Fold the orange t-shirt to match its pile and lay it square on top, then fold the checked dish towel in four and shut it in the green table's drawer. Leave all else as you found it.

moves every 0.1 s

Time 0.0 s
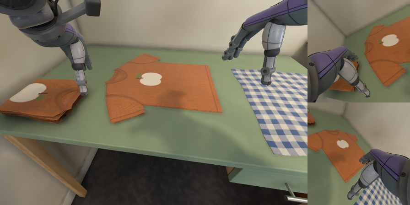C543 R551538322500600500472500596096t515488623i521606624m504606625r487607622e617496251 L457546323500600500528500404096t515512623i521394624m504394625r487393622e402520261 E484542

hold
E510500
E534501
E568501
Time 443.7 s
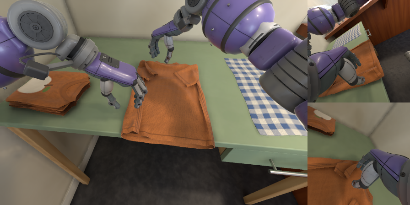C546 R504566373494600503421493561044t515517624i521576626m504576625r487577622e558532293 L483568311505600501401505488036t514479624i521428625m504428625r487427622e393538276 E506546

R484517505 L510519489500504498500
R490513503 L507516493
R495508502 L504509496
hold
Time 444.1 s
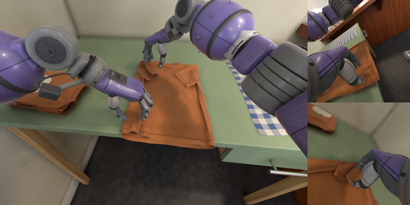C546 R499572375494600504421493560044t515517624i521576626m504576625r487577622e552534294 L486574307506600501401506492036t514479624i521428625m504428625r487427622e394542276 E506546

hold
hold
R501502500 L500502501
R500505500 L500504500
R500508499 L501506500
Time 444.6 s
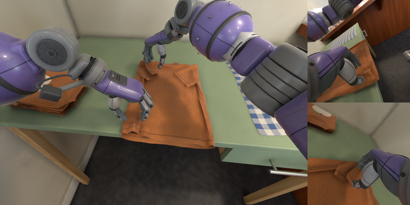C546 R499573375494600504421493560044t515517624i521576626m504576625r487577622e552535294 L486575307506600501401506492036t514479624i521428625m504428625r487427622e394542276 E506546

R500509499 L501507499
R501511499 L502509499499500499500
R500512499 L502510499
R500513498 L501511500
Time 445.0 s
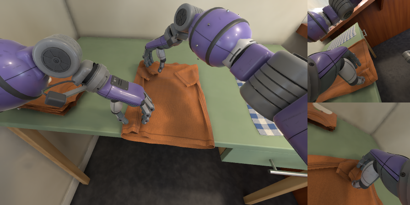C546 R499577374494600504421493560044t515517624i521576626m504576625r487577622e553537293 L487578307507600500401507492036t514479624i521428625m504428625r487427622e394544275 E506546

R500511499500501500500 L501509500
R501508499 L501507500
R500506500 L501505499
R500504500
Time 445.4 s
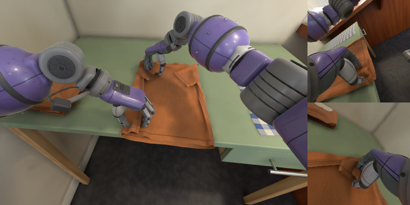C546 R499581374494600504421493561044t515517624i521576626m504576625r487577622e554540293 L487581307507600500401507492036t514479624i521428625m504428625r487427622e394545275 E506546

Lt501500500
hold
hold
Rt500502500i500498500m500499500r500495500 Lt501498500i500501500r500505500
Rt500508499i500495499m501497499r500493500 Lt501492499i500504499m500502499r500506500
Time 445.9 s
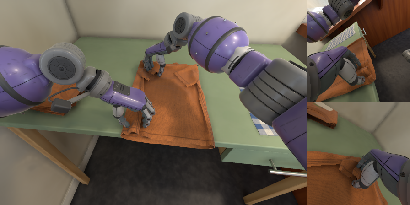C546 R499581374494600504421493561042t515518624i521575626m504575625r487574622e554540293 L487581307507600500401507492035t515478624i521428625m504428625r487430622e394545275 E506546

Rt501513498i500492499m501496499 Lt501487498i500507499m500504499
Rt501514498i500492499m500495499r500497500 Lt501487497i500507499m500504499
Rt501510498i500494499m500496499r500497500 Lt501491498i500506499m500504500r500502500
Rt500506499i500495499m500496500r500496500 Lt500494499i500504499m500504500r500503500
